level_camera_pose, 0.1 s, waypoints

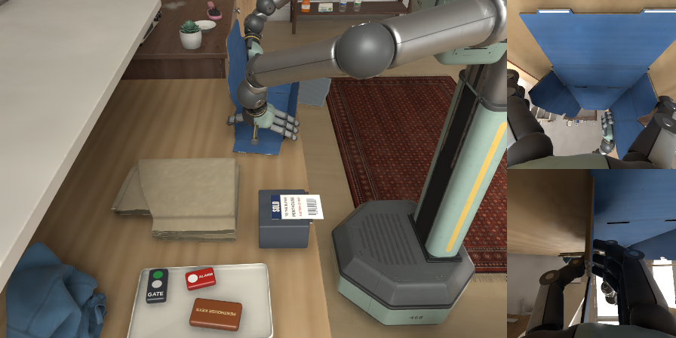R -32 667 1304, -11 56 -82, 99 3 -12, 0, tips 0 -8 142, 23 9 145, 0 7 145, -23 5 144. L 18 683 1024, 12 82 56, -97 -1 22, 126, tips 0 102 125, 23 -100 130, 0 -100 130, -23 -101 130. Base. Camera 721, -1 64 77, 100 1 0
R492667576489556418599503488000t500500500i500500500m500500500r500500500 L504671506512582556403499522126t500500500i500500500m500500500r500500500 B500500500

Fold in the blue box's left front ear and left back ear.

R493668577489559420599502487000t500516491i500487494m500493497r500494498 L505672507508584554402496521126t500490508i500505504m500505504r500505504 B501500500
